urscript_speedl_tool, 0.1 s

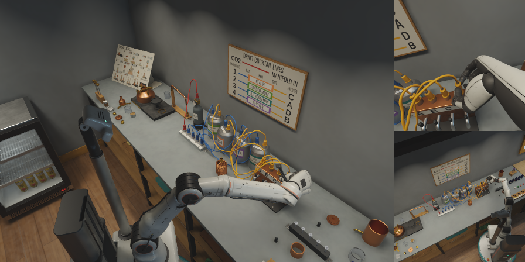R 406 1038 937, -16 67 72, 97 -5 26, 3, tips 26 49 155, 26 83 157, 9 64 89, -14 61 79, -31 60 72. Base. Camera 2029, -4 61 79, 100 6 0

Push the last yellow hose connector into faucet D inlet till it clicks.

speedl(in_tool([0.000, 0.000, 0.000, 0.00, 0.00, 0.00]), a=5)
rq_move(255)
set_thumb([0.003, 0.047, -0.022])
set_index([0.010, -0.041, -0.022])
set_middle([0.000, 0.000, 0.013])
set_ring([0.000, 0.000, 0.000])
set_little([0.000, 0.000, 0.000])
set_base([0.000, 0.000, 0.00])
